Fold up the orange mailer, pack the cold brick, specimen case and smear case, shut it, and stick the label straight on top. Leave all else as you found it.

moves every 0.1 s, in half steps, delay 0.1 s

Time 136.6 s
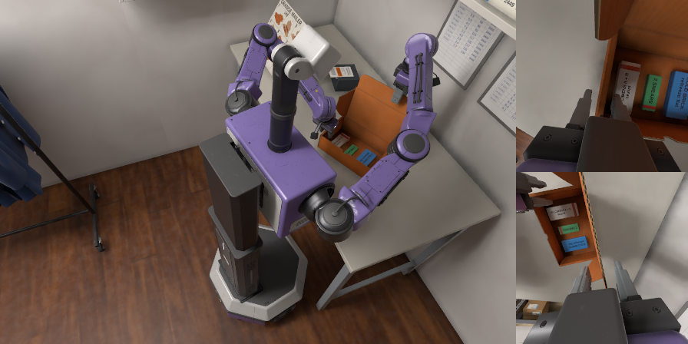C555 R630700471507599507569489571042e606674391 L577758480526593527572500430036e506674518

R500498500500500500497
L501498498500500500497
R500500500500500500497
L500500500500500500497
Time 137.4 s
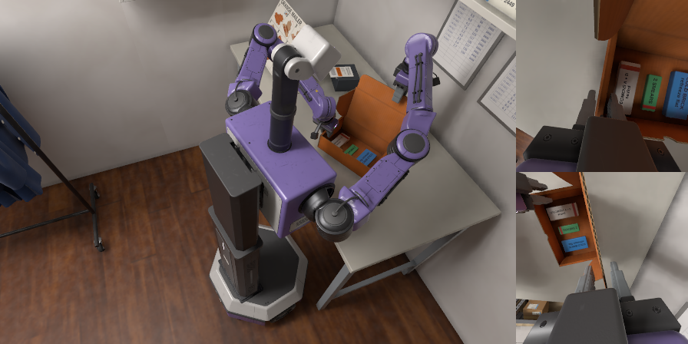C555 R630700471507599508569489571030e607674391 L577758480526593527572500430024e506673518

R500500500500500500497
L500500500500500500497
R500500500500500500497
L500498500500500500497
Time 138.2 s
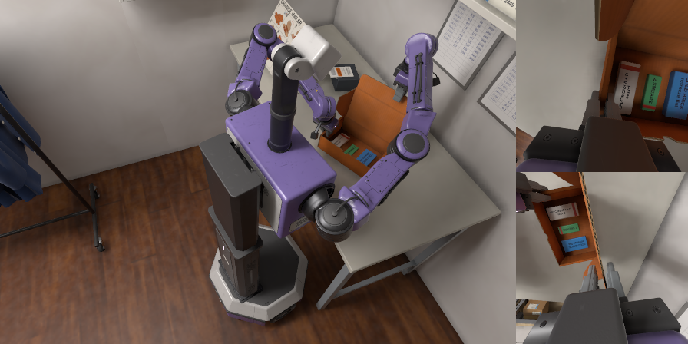C555 R630700471507599507569490571018e606674391 L577758480526593527572500430013e506673518

R500498500500500500497
hold
R500498500500500500497
hold
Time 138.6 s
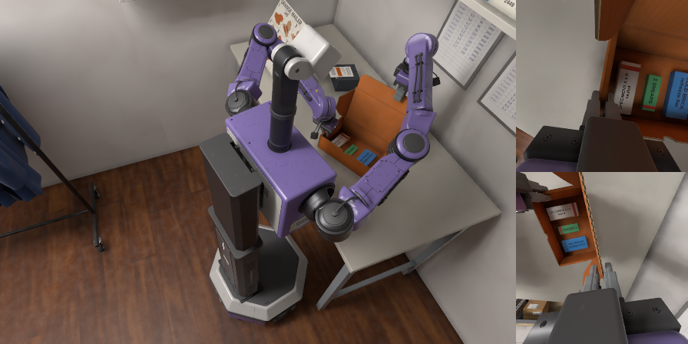C555 R630700471507599507569490571012e606674391 L577758480526593527572500431012e506673518

R500500500500500500497
hold
hold
hold
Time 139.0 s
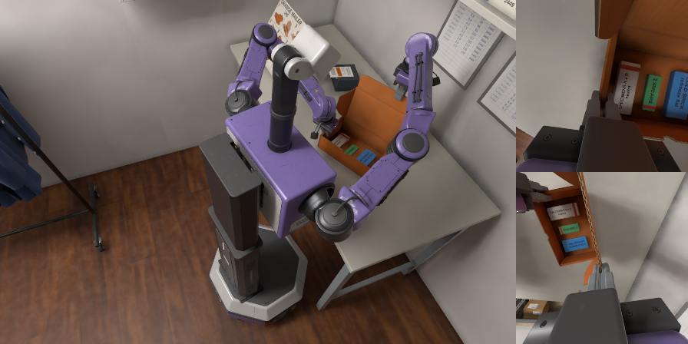C555 R630700471507599507569490571003e606673391 L577758480526593527572500431012e506673518

hold
hold
L500502500500500500497
R499500497502500497500
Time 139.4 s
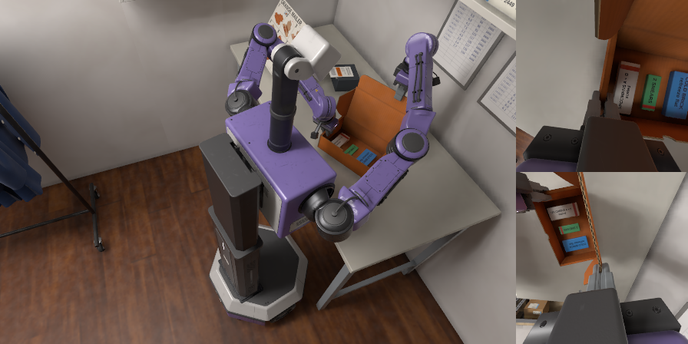C555 R630700471507600507569490571003e606673391 L577758480526593527572500431010e506673518

R489502487510500490500
R476502473520500481500
R468506464531500469500
R469510465544500458500e575536382
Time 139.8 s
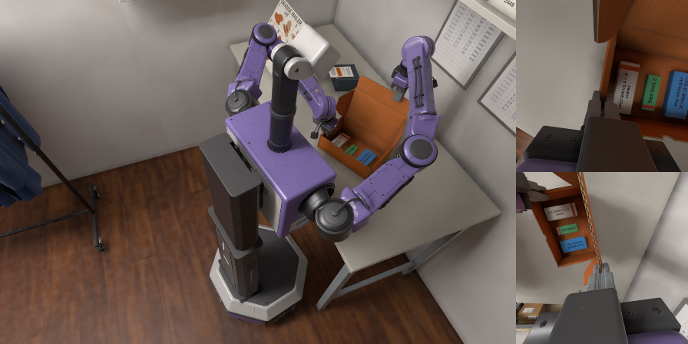C555 R628700469513598513569482570003e610674386 L577758480526593527572500430009e506673518

R474516469553500447500e566550383
R478520474560500442500e554564391
R480526478561498440496e541566402
R484532480562498438497e531568412
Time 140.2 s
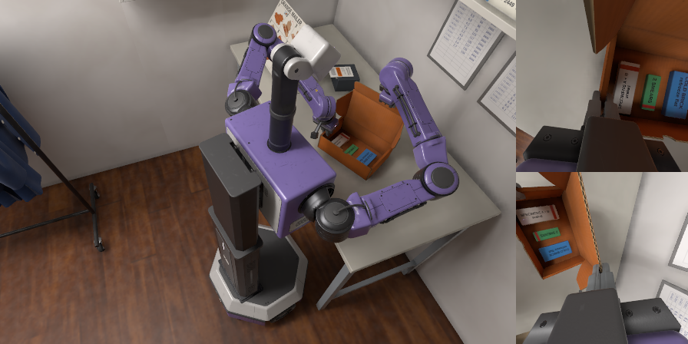C555 R623701464539583539558445560004e621680368 L577758480526593527572500430009e506673518

R485534482551498450500e520558431
R485534482534498468500e511546456
R486538483
R489542487
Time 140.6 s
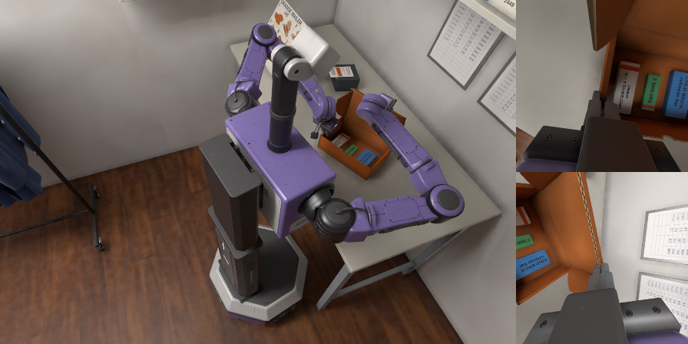C555 R620705461558557559540418541002e625689356 L577758480526593527572500431009e506674518

R493550492498500503508
R497556496
R501544498494500506508
R503534499494500506508
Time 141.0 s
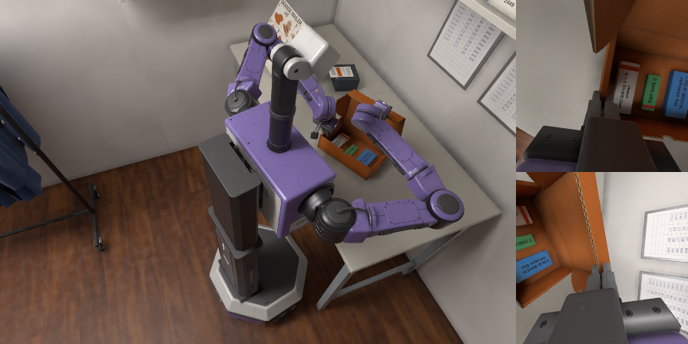C555 R619710459558554560538416539008e626692353 L577758480526593527572500431009e506673518

R502524501494500506508
R503518502494500506508
hold
R503510502495500504508
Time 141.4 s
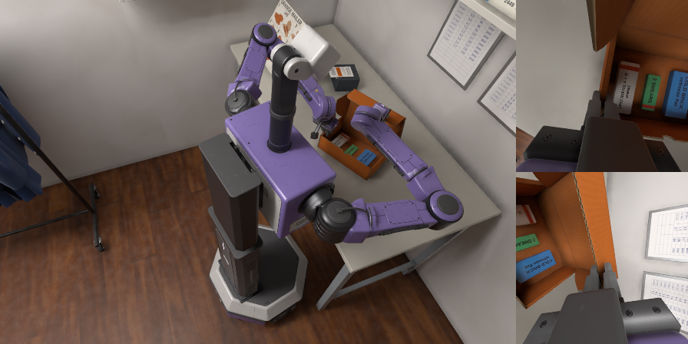C555 R618712459558555560539417540011e626693353 L577758480526593527572500431009e506673518

hold
R503508502
R503512502496500503512
R501522498
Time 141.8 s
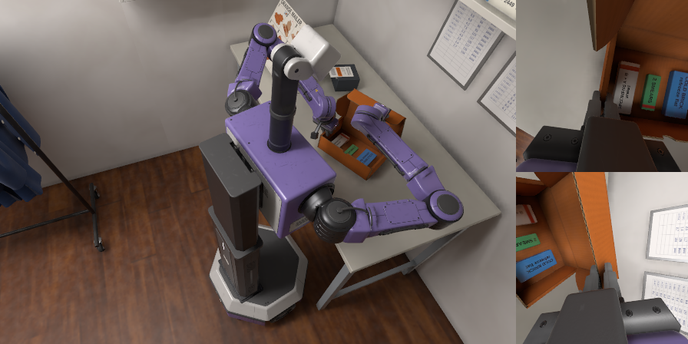C555 R618713459557556559539417540024e626693353 L577758480526593527572500431009e506673518

R499532497497500501510e500518500
R499546497e500528496
R503554502
R510556510
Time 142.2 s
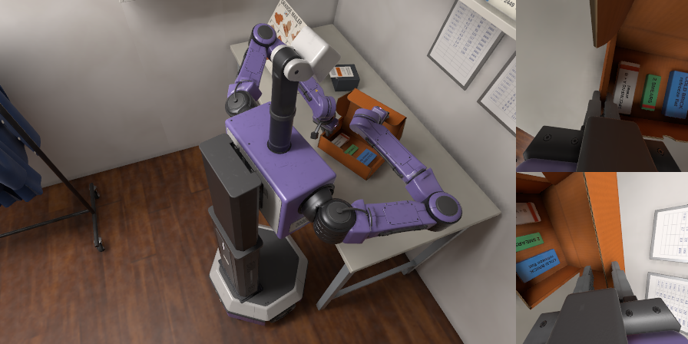C555 R618717459557557559539418541034e626695353 L577758480526593527572500431009e506674518

R520556518
R527550526
R530540528
R525528525
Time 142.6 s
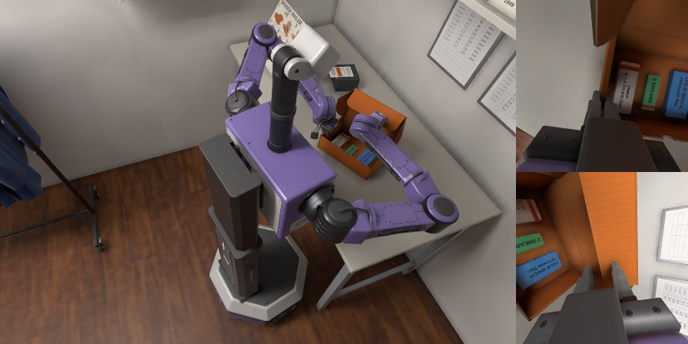C555 R621725462557557559539418541034e626699353 L577758480526593527572500431009e506673518

R514514512 L500502500500500500531
R491494488e500502496
R468474466e503496483 L500494500
R456454455499500502503 L502456501497500505500
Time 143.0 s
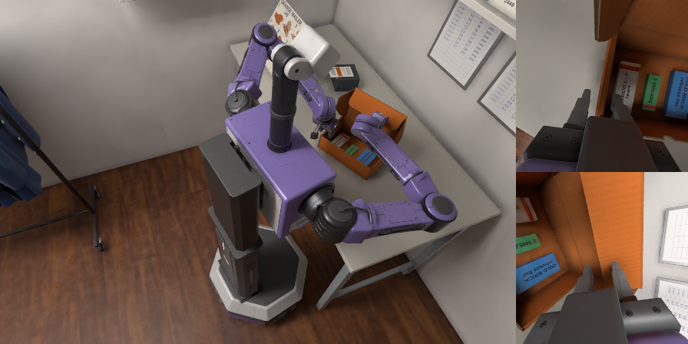C555 R621726462557557559539418541034e626699354 L577758480526593527572500431040e506673518

R452444450 L493414505491504511513e459474500
R449446448 L465382522483520522500
R456450439495502504506 L436374540478542531508
R491452422478502520500 L428394558480574535500
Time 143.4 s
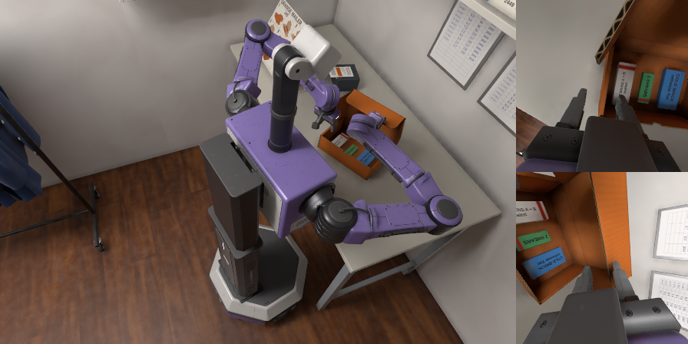C555 R614718454557557559540418541044e626696351 L575745482521596521569501427061e501670518

R537452406459502537509e500450427 L438422566486598533508e400536510
R578458394446498552500e496454417 L454446570491616529500e430540507
R600470400443492560511e493470430 L468458574494622527504e456534505
R615494422449482558500e496492454 L481466574497626521500e476522502
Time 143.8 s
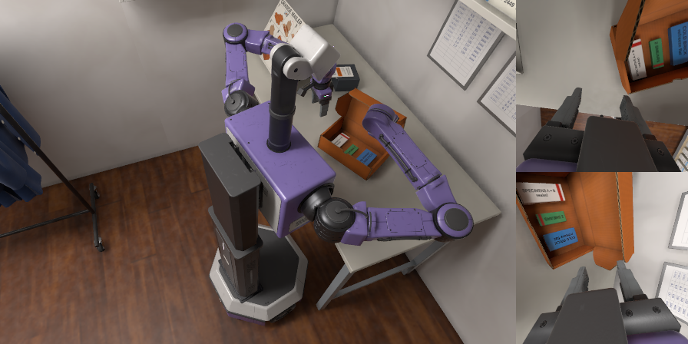C555 R619711440545578545553437556063e626689342 L565732492510599505523503403073e482674520

R623516448456472553510e500510488 L496472573498626512500e489518503
R631540470461464549500e503522523 L516482569499626502500e503514504
R630556488466456545500e505522556 L537490564498624492500e513518505
R613572520469444540500e504526596 L556496559497624485500e524516507
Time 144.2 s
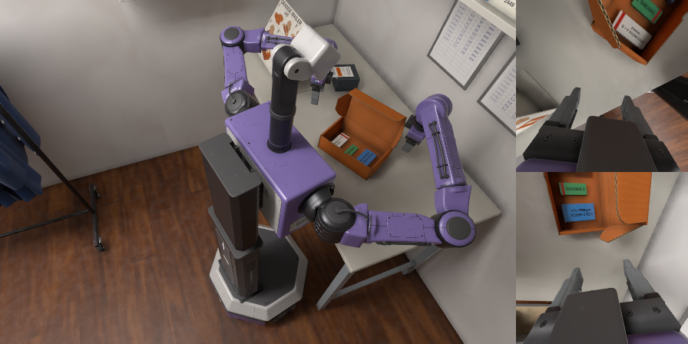C555 R642715431509596525556474579073e626690339 L565728505506600498447501415073e480679521

R579582551475436532500e498528627 L573498546496620482500e542514507
R517572585484444521500e489524629 L598502509496604482500
R467552596491462511500e484516610 L611506473497580485500
R453528575496480503500e485508572 L589504460497548489500
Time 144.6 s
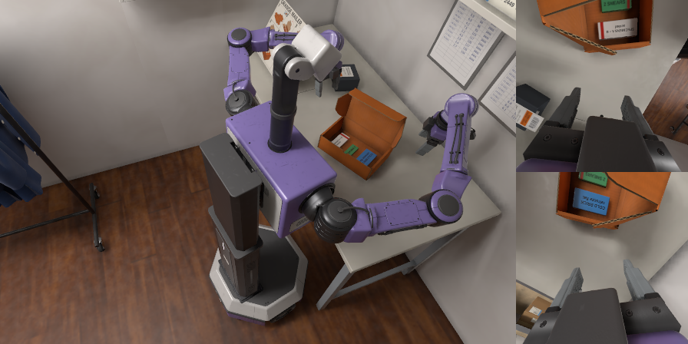C555 R650726439489598513533491594073e626693354 L577728510511599490411505455073e485680521

L552502469499524493500
R488502514 L518498485
hold
hold
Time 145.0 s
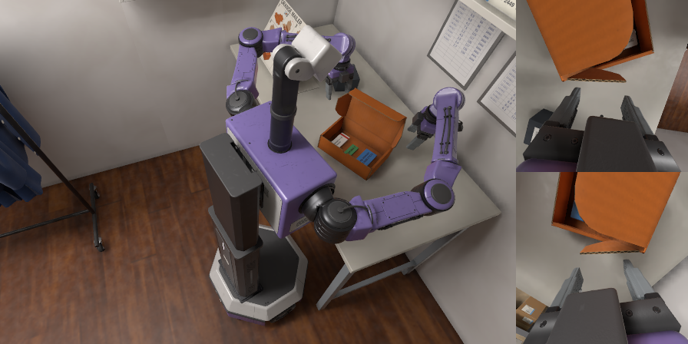C555 R645728446487599512527492596073e624694364 L586728505512599488405508470073e495679521

hold
hold
R486508524498500503500 L527508485496500503500
R472516546493500508489 L549516470493500508489
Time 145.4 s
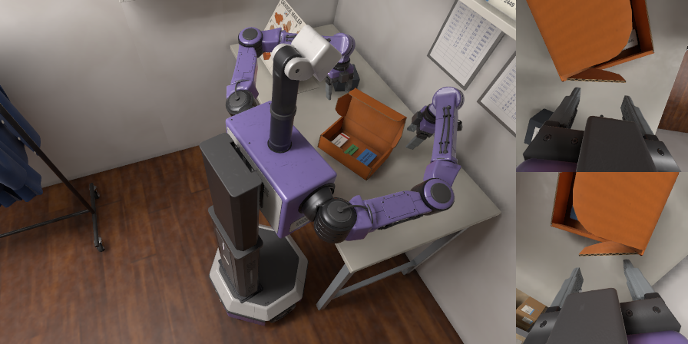C555 R645728447488599512527492596073e624694364 L586728505513598488405508470073e495679521

R454528561489500512500 L564528456488500514500
R453534556485500515491 L559534453485500515490
R458534534492500507500e485514535 L535534458492498507500e552500488
R466526508505500496500 L510528466504498493500e506510501
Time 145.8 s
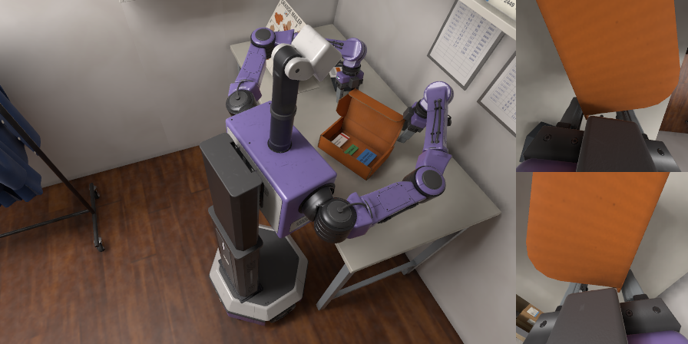C555 R639732455481598506528500596053e621693373 L595732499506598482405500470053e507678519

R474520490520500481500 L490520474518500480500
R477518480529500473500 L481516476528500470500
R478518478535500467500 L480518478535500467500
R479522479536500465500e519550396 L481520480538500464500
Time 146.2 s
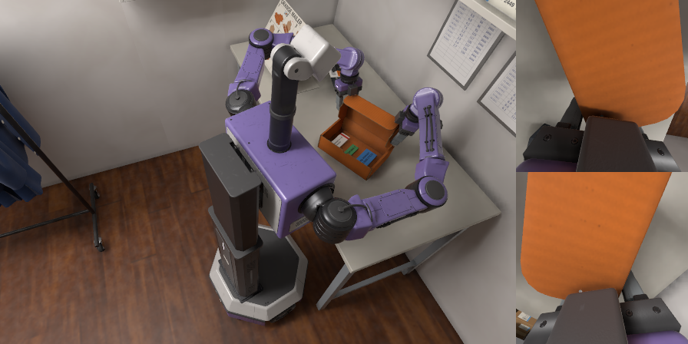C555 R634735454491598515527488595053e623697368 L594735494516598491405512470053e505679520

R481524480538500464500e511556403 L481524480538500464500
R482526483538500464500 L483526481538500464500
R484528484537500466500 L485528482536500465500
R485528485535500467500 L485528485533500466500
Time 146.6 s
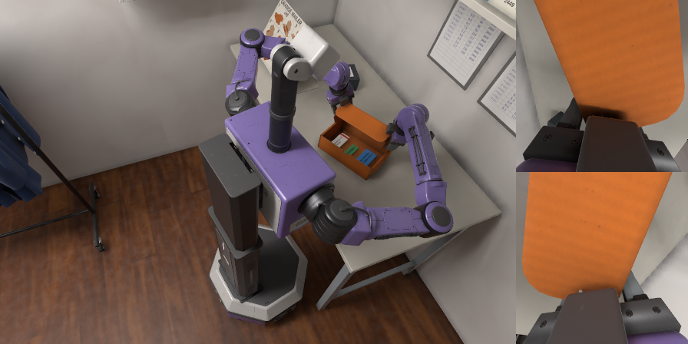C555 R631738451510593535522463590053e625705352 L590738491535593512410537475053e497680521

R491522491524500477500 L491522491524500474500
R496514495 L496514495
hold
hold
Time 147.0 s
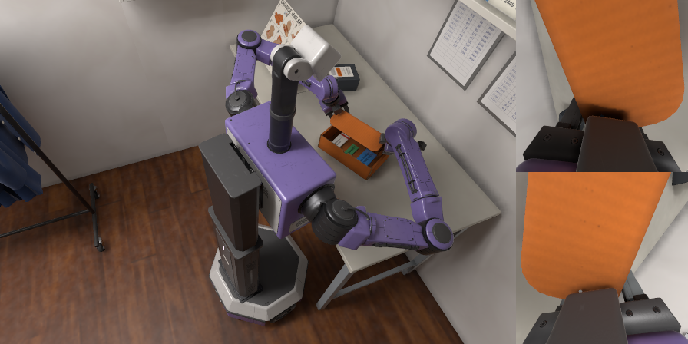C555 R629741449522585548517449584053e624711341 L589741489547585523417552481053e493682522

hold
R494480483483508514522 L503504502502500501500
R486458464468516528530e510450526
R483446454457530536500e512426544
R486448455453542538505
